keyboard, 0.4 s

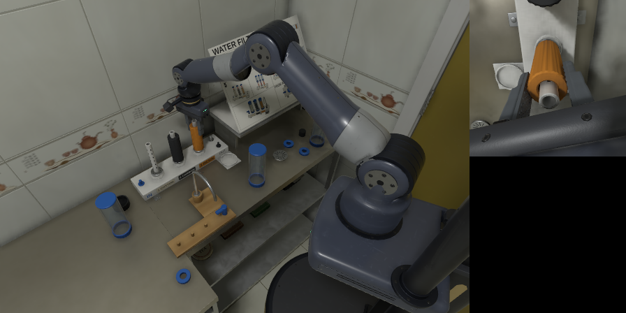R -163 687 827, -1 100 1, -81 -1 58, 39. Base. Camera 1614, -2 71 71, 100 3 0

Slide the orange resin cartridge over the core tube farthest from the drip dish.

> f1 w1 z11
